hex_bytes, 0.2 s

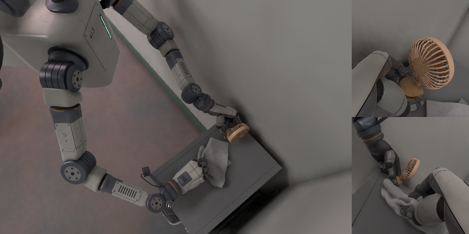R 38 831 168, 53 73 42, 59 -68 43, 0, tips 17 37 125, 16 56 127, 6 45 63, -10 43 56, -22 42 51. L 154 840 275, 25 63 -73, -96 7 -26, 21, tips 17 -22 124, 15 -72 125, 6 -45 63, -10 -43 56, -22 -41 51. Camera 855, -7 92 39, 100 7 0

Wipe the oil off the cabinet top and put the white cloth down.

856824823802820805FFF800800800800800800800800800800800800800800800800800800800800800EEC800800800800800800800800800800800800800800800
